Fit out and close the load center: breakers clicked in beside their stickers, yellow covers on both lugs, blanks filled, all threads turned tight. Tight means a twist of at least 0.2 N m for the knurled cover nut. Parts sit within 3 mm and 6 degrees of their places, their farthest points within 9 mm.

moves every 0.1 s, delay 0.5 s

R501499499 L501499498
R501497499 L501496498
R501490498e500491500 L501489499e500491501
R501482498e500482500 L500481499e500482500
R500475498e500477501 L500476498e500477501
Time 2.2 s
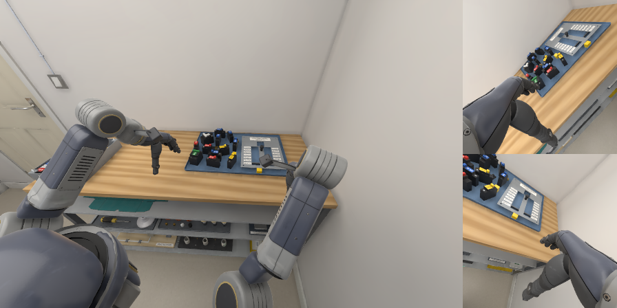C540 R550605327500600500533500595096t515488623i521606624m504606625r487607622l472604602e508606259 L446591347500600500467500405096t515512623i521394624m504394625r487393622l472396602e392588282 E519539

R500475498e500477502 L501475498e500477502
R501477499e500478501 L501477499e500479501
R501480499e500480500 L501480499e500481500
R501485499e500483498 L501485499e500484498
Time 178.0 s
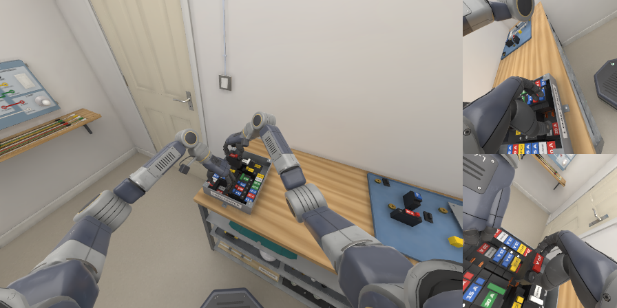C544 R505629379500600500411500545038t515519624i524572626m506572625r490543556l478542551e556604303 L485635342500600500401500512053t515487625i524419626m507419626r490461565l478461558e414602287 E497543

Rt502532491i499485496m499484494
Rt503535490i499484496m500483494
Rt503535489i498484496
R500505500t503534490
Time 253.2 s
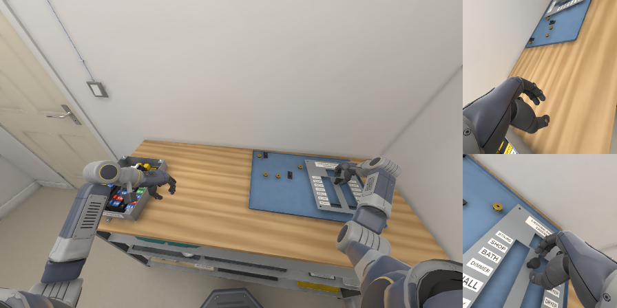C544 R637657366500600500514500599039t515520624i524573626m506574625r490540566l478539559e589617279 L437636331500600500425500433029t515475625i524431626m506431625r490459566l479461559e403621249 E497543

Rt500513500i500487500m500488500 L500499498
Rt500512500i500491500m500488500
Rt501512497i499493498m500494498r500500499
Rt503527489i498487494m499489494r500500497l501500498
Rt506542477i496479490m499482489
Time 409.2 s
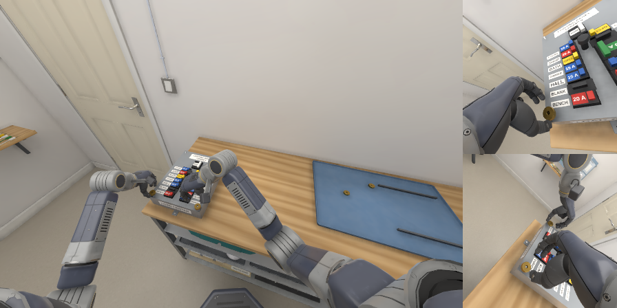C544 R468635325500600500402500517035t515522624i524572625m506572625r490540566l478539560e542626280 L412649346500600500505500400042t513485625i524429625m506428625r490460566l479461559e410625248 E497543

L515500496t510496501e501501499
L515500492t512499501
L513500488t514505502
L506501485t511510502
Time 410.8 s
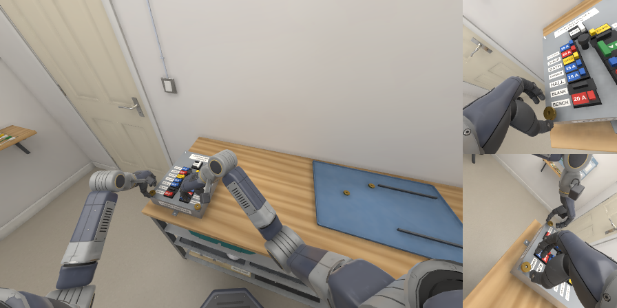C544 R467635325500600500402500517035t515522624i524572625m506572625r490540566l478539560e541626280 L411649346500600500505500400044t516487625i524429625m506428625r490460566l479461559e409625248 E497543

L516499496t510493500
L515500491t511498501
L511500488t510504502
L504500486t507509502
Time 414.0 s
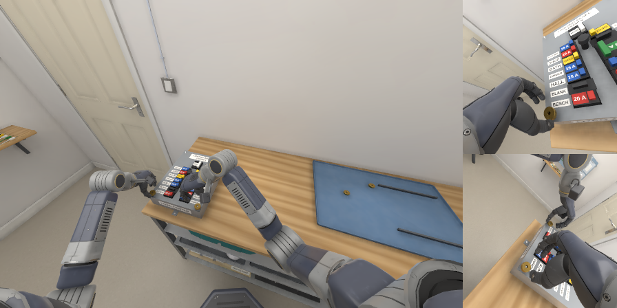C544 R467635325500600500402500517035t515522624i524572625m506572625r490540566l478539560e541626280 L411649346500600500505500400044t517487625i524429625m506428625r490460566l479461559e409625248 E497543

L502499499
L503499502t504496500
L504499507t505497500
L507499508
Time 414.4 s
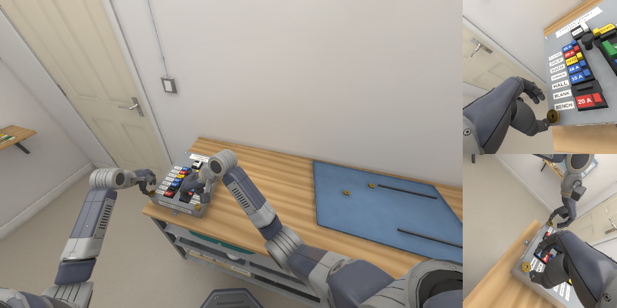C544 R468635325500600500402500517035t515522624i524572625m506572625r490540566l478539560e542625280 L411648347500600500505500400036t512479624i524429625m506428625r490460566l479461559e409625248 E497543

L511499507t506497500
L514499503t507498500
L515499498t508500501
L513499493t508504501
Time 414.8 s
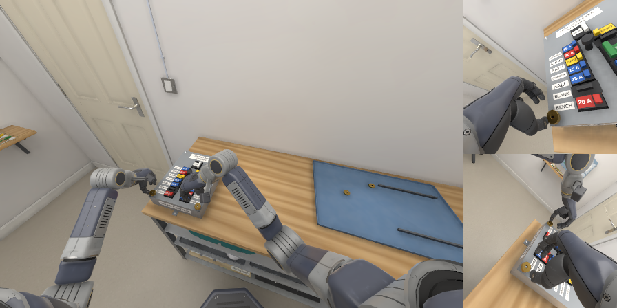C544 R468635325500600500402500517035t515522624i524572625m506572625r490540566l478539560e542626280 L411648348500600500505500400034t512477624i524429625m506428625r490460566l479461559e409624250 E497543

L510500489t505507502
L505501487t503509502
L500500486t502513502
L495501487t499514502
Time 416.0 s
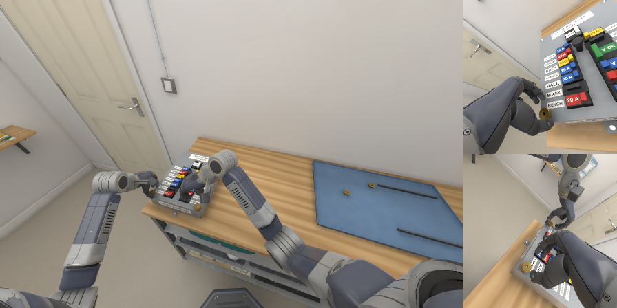C544 R467635325500600500402500517035t515522624i524572625m506572625r490540566l478539560e541625280 L414649344500600500505500400042t517485625i524429625m506428625r490460566l479461559e412627246 E497543

L502499500t501494500
Lt501494500
Lt501493499
Lt502492499
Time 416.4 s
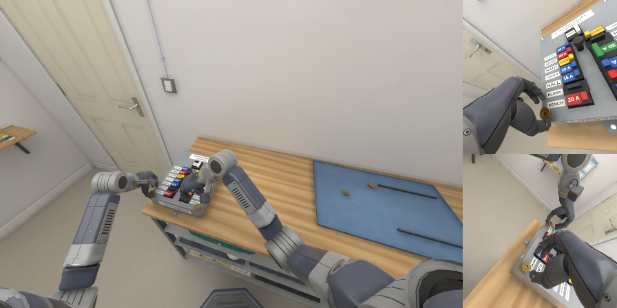C544 R468635325500600500402500517035t515522624i524572625m506572625r490540566l478539560e541625280 L414649344500600500505500400039t514482625i524429625m506428625r490460566l479461559e412627246 E497543

hold
L502499499t502494499i500505500m500505500
L502500494t501497500
L502502489i500506500m500505500
L502501491t501499500i500506500m500505500
Li500506500m500505500
Li500506500m500505500
L500500499t500496499i499503499m500502499
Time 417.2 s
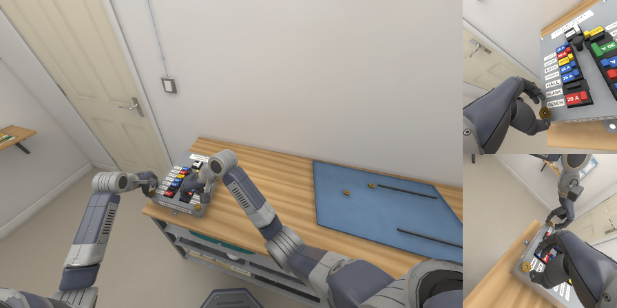C544 R468635325500600500402500517035t515522624i524572625m506572625r490540566l478539560e542625280 L415649343500600500505500400035t514480625i524431626m506431626r490460566l479461559e412627245 E497543

Lt501485497i498507497m500506497r500500498l500500499
L501500498500501500500t502473492i498512495m499511494r500500497l500500497e496497499
L501499498500508500500t503468487i497517493m499515492l501500497
L500499498500515500500t504471488r500500497
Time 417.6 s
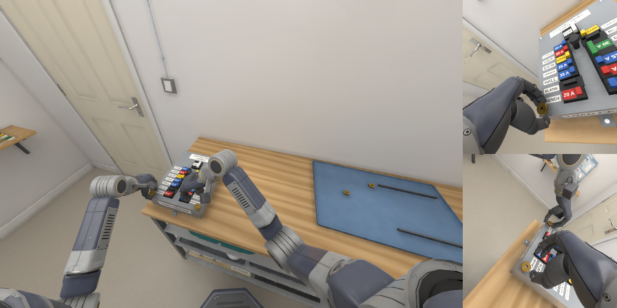C544 R467635325500600500402500517035t515522624i524572625m506572625r490540566l478539560e541625280 L415649341500600500505500400027t515478625i524436626m506436626r490460566l479461559e414628243 E497543

L500499498500518500500t503471488i497519493m500516493r500500497l501499497
L500498499500519500500
L501499499500520500500t501472489r500500497
L502499498500520500500t499472488r500500497l500500498
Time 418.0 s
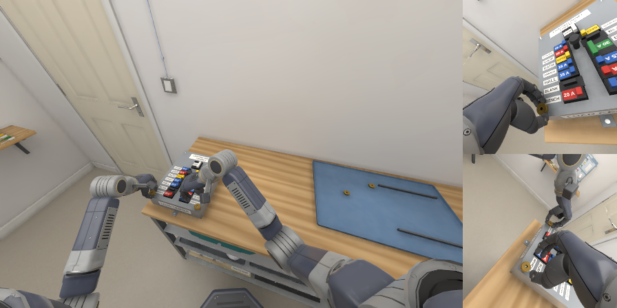C544 R467635325500600500402500517035t515522624i524572625m506572625r490540566l478539560e541626280 L415650341500600500503500400017t515471623i524438625m506438624r490460564l479461557e412628243 E497543

L502499497500519500500
L502499498500518500500
L502499498500512500500r499499498l500499499
hold
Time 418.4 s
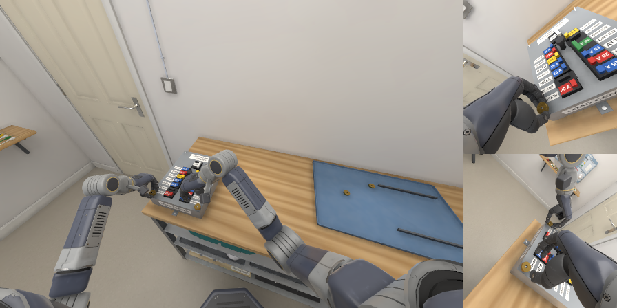C544 R468635325500600500402500517035t515522624i524572625m506572625r490540566l478539560e542626280 L415650341500600500476500403016t518470623i525439625m507440624r491460561l479460554e408625244 E497543

hold
L503499497500507500500t496472488m499514493r500499499l500499499
L503499497500514500500
L503499497499517500500
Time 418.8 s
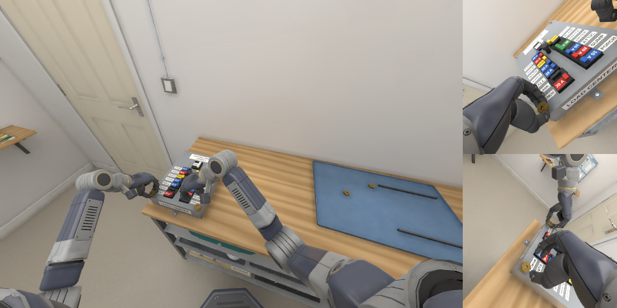C544 R468635325500600500402500517035t515522624i524572625m506572625r490540566l478539560e542626280 L415650341500600500451500413015t519469623i525439625m507440624r491460558l479460553e404621246 E497543

L503499497499517500500r500498499
L503499497500517500500e490488511
L503499496500516500500
L503499496499511500500t495472488m499513494
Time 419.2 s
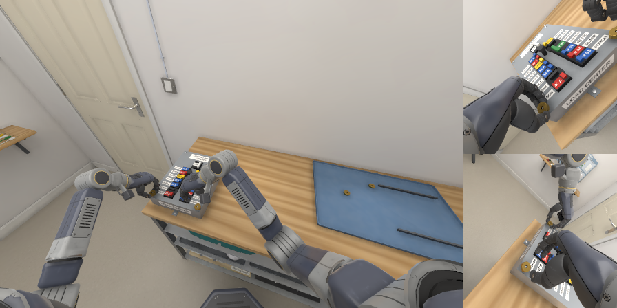C544 R468635325500600500402500517035t515522624i524572625m506572625r490540566l478539560e542626280 L415650341500600501445501417015t519469623i525439625m507440624r490459557l479459551e403620247 E497543

hold
hold
L501498498500500500500
Lt494472489
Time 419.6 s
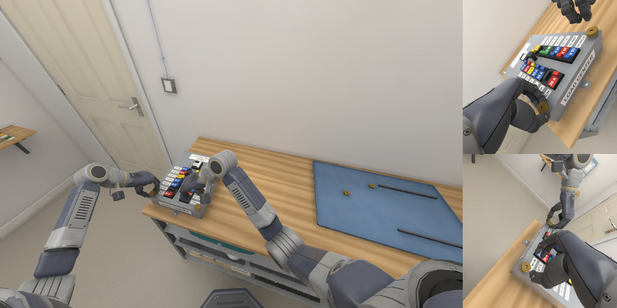C544 R468635325500600500402500517035t515522624i524572625m506572625r490540566l478539560e542626279 L415650341500600501426501432015t519469623i525439625m507440624r490457556l478459551e399616251 E497543

hold
hold
L501499499500500500500
Lt493472488
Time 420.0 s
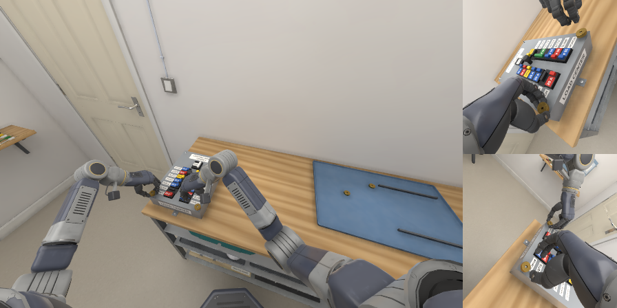C544 R468635325500600500402500517035t515522624i524572625m506572625r490540566l478539560e542626279 L415649341500600500422500437015t519469623i525439625m506440624r490457556l478459551e399615252 E497543

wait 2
Lt496474489i496518493m500512494
L502499498t496487495i498509497m500506497
L502499497500502501500t501500500i499500500m500500501
Lt500501500i500498500m500498500
L502499497t500503500i500497500m500497500
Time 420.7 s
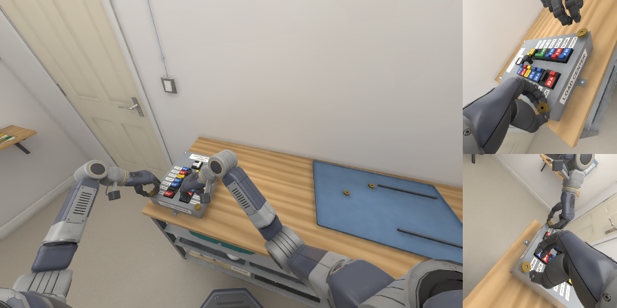C544 R468635325500600500402500517035t515522624i524572625m506572625r490540566l478539560e542626280 L415650341501600500423501436015t518469623i525439625m506440624r490457556l478459551e399615252 E497543

Lt499503500i500497500m500496500
L503499497t498508500i500491500m500491500r500502502l500501501
Lt498506501i499493500m501491500r500501504l500501503
Lt498504501r500503505l501503504
Lm501497500r500501506l501501505
Lt499500500i499500500
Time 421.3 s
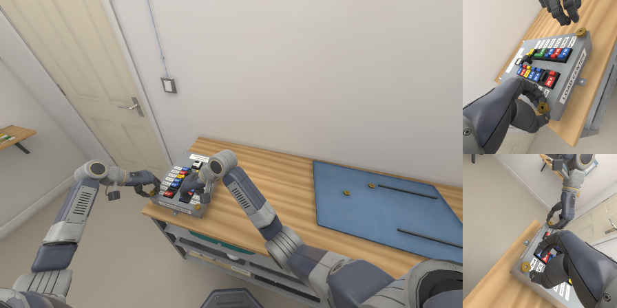C544 R468635325500600500402500517035t515522624i524572625m506572625r490540566l478539560e542626280 L415649341500600501422500437021t518472624i525436626m505437625r490457556l478459551e399615252 E497543

Lm500501500r500500504l500500503
hold
Lr500500502l500500502
Ll500500502
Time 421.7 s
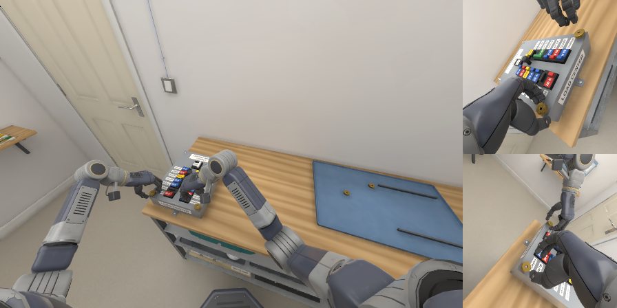C544 R468635325500600500402500517035t515522624i524572625m506572625r490540566l478539560e541626280 L415649341500600500422500437036t516478624i525428626m506428625r490460560l479461554e399615252 E497543

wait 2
Lt499495500i500506500m500504500
L500499500
L500499500500499500500i500506500m500504500
Lt500496500i500506500m500505500
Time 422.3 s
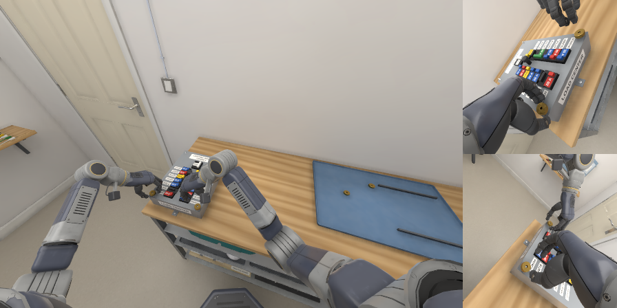C544 R468635325500600500402500517035t515522624i524572625m506572625r490540566l478539560e542626280 L415649341500600500422500437035t516478624i524428626m506428625r490460566l478461560e399615252 E497543

L501499499500500500500t500496500i500506500
Lt500496500i500506500m500505500
Lt500501500i500501499m500505500
L501500499500501500500t500499500i500503499m500501500
L501500499500506500500t501486496i498509497m500505497r500500499l500500499
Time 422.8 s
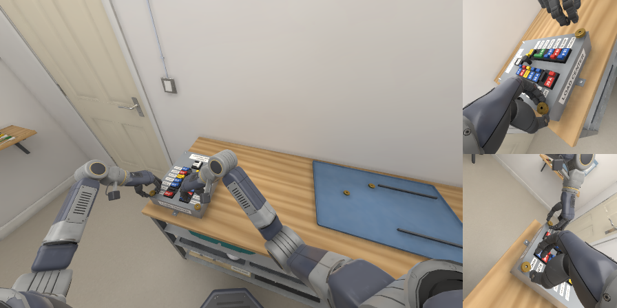C544 R468635325500600500402500517035t515522624i524572625m506572625r490540566l478539560e542626280 L415649341500600500423500437025t515474624i524435626m506433625r490460566l478461560e399615253 E497543

L500499499500511500500t503473491i497515496m499510495r500500497l501500497
L501499499500514500500i497514495
L501499499500515500500i498515495m499510496r500500497
L501499499500515500500t500472489i498517493m500511495r500500497l501499497
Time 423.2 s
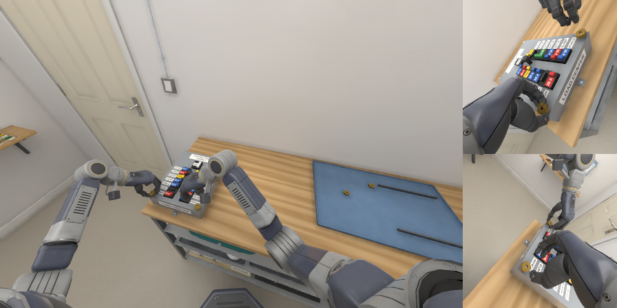C544 R468635325500600500402500517035t515522624i524572625m506572625r490540566l478539560e541626280 L415649341500600500422500437021t515473625i524438626m506437626r490460566l478461560e399615253 E497543

L501499499500515501500t500469487i497519493m500512495
L501499498500515501500t499466485i496520492m500513494r500500497
L501499498500514500500t497467485r500500497l500500498
L501499499500509500500t496467485m500512494l500500498
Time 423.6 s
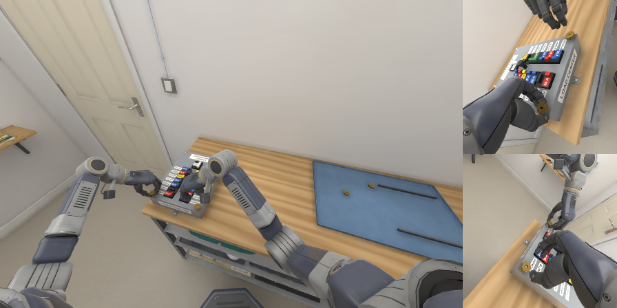C544 R468635325500600500402500517035t515522624i524572625m506572625r490540566l478539560e542626280 L415650341501600500412501453017t518470624i523438626m505439624r490460563l479461557e398612257 E497543

Lt495467485i498522491r499499498l500500498
hold
Lt493468485r499499499l500499499
hold
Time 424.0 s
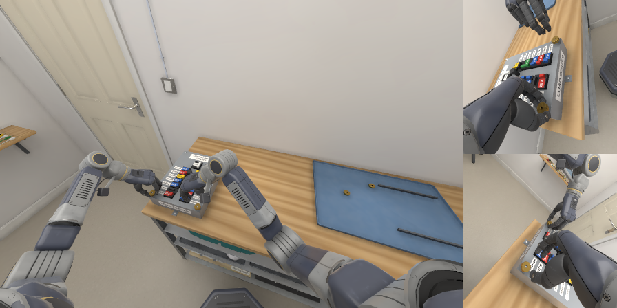C544 R468635325500600500402500517035t515522624i524572625m506572625r490540566l478539560e541626280 L415649341500600500404500473015t521469624i522438626m505440624r491460559l479460554e397608262 E497543

Lt492467485i498521492m500511495r500499499l500499499
hold
L500500498t490467485r500499499l500499499
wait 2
L501500498500507501500
L502500498500514501500t502470487i498523491r500499499
L502500498500517500500
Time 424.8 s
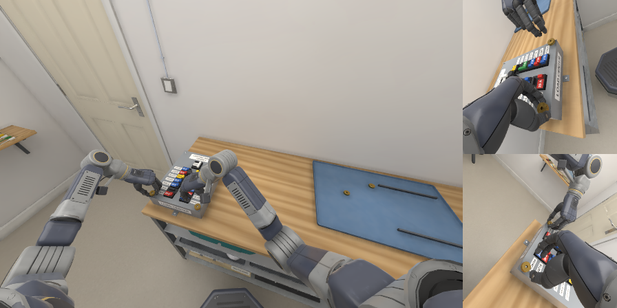C544 R468635325500600500402500517035t515522624i524572625m506572625r490540566l478539560e542626280 L415649341500600500403500475016t521469624i522438626m505440624r490458557l478459551e397608263 E497543

L501500496499516500500t508474489i498523490e500487516
L498499494499510501500t515482493i496521492m500510496
L495499495500504501500t513488495
hold
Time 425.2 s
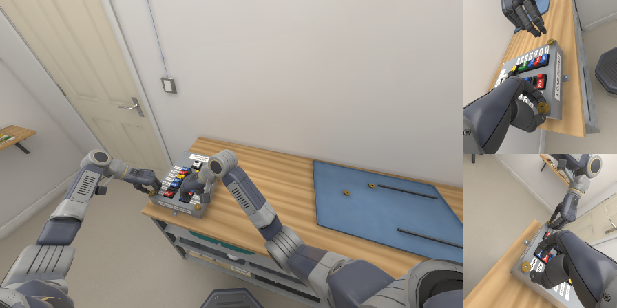C544 R468635325500600500402500517035t515522624i524572625m506572625r490540566l478539560e542626280 L415649341500600500402500481015t509468623i522437626m505440624r490458556l478458551e397606266 E497543

Lt513487494i497519492m499514493
Lt514488495i497519492
Lt512497500i500513495m499508496r500501502l500501501
L493499498t509516506i503499499m499497499r500501504l501501503
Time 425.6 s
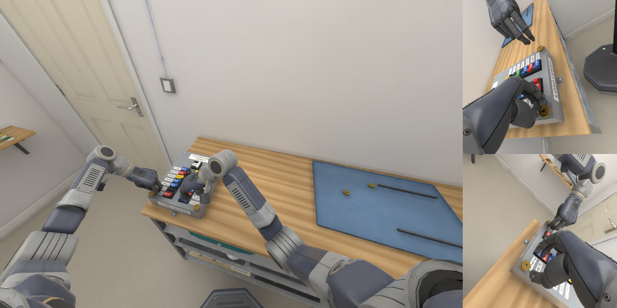C544 R467635325499600500402499517035t515522624i524572625m506572625r490540566l478539560e540626279 L415649341501600500400501499000t504447616i524445625m506443623r490457555l478458551e396603269 E497543

L493498497t507529508i501485500m499488500r500502508l501503506
L493496496t507533508i501484499m500487500r500501505l501502507
L494494496t509538509i502485500m500490501
L495493496t512539507i501494500m498495501r500500502l500500503
